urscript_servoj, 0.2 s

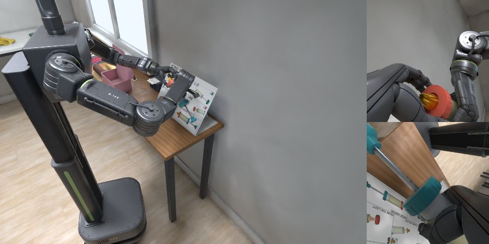R joints 64 34 -73 92 -87 67 28, 531 -25 1111, 52 64 -57, -78 8 -62, 0, tips 13 31 101, 17 47 103, 4 35 98, -10 40 100, -23 54 91. L joints 28 45 -50 121 13 -17 71, 489 18 1185, 27 -78 -56, -77 17 -61, 46, tips 12 -7 105, 20 -66 105, 4 -65 105, -8 -34 50, -17 -34 45. Torso joints 929. Base. Camera 283 -918 1725, 21 74 -64, 96 -27 0
servoj([1.1158, 0.5898, -1.2715, 1.6053, -1.5266, 1.1720, 0.4969]) # right
rq_move(255) # right
set_thumb([0.013, 0.031, 0.101]) # right
set_index([0.017, 0.047, 0.103]) # right
set_middle([0.004, 0.035, 0.098]) # right
set_ring([-0.010, 0.040, 0.100]) # right
set_little([-0.023, 0.054, 0.091]) # right
servoj([0.4802, 0.7836, -0.8771, 2.1095, 0.2211, -0.3041, 1.2309]) # left
rq_move(111) # left
set_thumb([0.012, -0.007, 0.105]) # left
set_index([0.020, -0.066, 0.105]) # left
set_middle([0.004, -0.065, 0.105]) # left
set_ring([-0.008, -0.034, 0.050]) # left
set_little([-0.017, -0.034, 0.045]) # left
set_torso([0.929])
set_base([0.000, 0.000, 0.0000])

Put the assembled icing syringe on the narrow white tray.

servoj([1.1177, 0.5882, -1.2717, 1.6031, -1.5250, 1.1753, 0.5008]) # right
set_thumb([0.012, 0.051, 0.093]) # right
set_index([0.017, 0.038, 0.101]) # right
set_middle([0.004, 0.033, 0.096]) # right
set_ring([-0.010, 0.039, 0.100]) # right
set_little([-0.023, 0.053, 0.091]) # right
servoj([0.5275, 0.8104, -0.9306, 2.0747, 0.2125, -0.1968, 1.1776]) # left
rq_move(157) # left
set_thumb([0.016, -0.038, 0.099]) # left
set_index([0.018, -0.049, 0.102]) # left
set_middle([0.004, -0.051, 0.101]) # left
set_ring([-0.008, -0.034, 0.048]) # left
set_little([-0.018, -0.034, 0.043]) # left
set_base([0.000, 0.000, -0.0004])
